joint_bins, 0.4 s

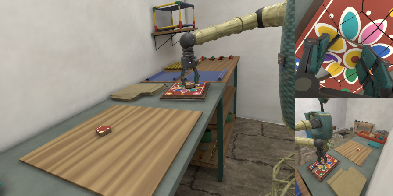R joints 113 86 59 125 86 82 -76, 534 -469 68, 0 0 -100, 91 42 0, 61. Torso joints 611. Base. Camera 328 579 344, 41 -86 -31, -91 -38 -13

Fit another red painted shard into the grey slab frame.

128 130 128 129 126 129 126 116 128 128 128 128
